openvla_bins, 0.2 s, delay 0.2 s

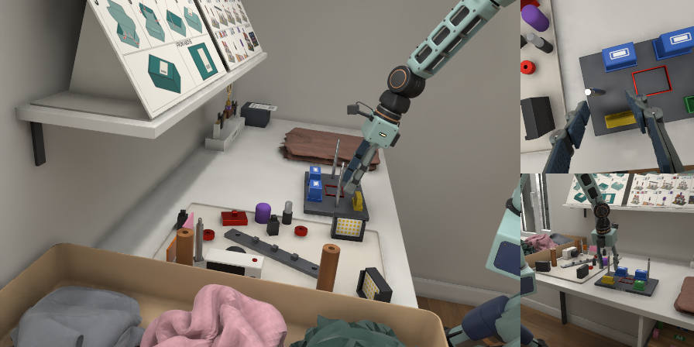R 234 17 1152, -41 84 37, 7 -37 93, 61. Base. Camera 530, 9 -92 -38

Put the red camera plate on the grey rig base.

93 128 115 129 123 120 112 128 128 128
